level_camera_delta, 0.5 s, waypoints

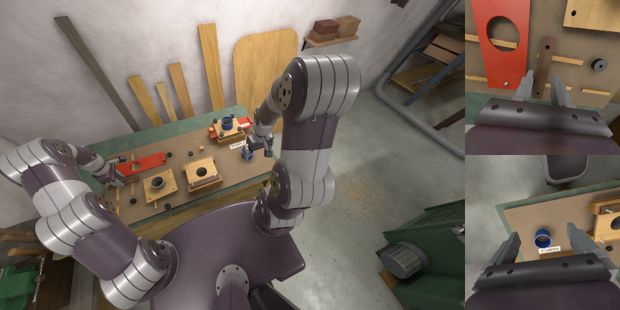R 108 581 377, 0 100 0, -93 0 -37, 94. L -553 711 304, 0 100 0, 36 0 -93, 37. Base. Camera 1612, 0 84 54, 100 0 0

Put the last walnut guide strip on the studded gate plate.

R500500500500500500500 L501523502 B500500500
